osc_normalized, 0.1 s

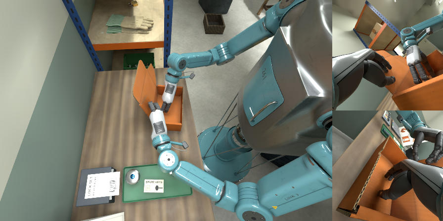R 479 -30 18, 14 -1 -99, 16 99 2, 45, tips 15 17 124, 21 76 126, 4 77 126. L 523 64 123, 35 -74 -57, -24 52 -82, 23, tips 15 -28 124, 21 -66 126, 4 -64 124. Base. Camera 449 376 684, 4 -49 -87, -99 -12 2

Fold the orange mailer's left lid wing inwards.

[0.000, 0.000, 0.000, 0.000, 0.000, 0.000, 0.04, 0.000, 0.000, 0.000, 0.000, 0.000, 0.000, 0.000, 0.000, 0.000, 0.038, -0.010, -0.017, -0.003, -0.001, 0.019, 0.49, 0.000, 0.000, 0.000, 0.000, 0.000, 0.000, 0.000, 0.000, 0.000, 0.000, 0.000, 0.000]
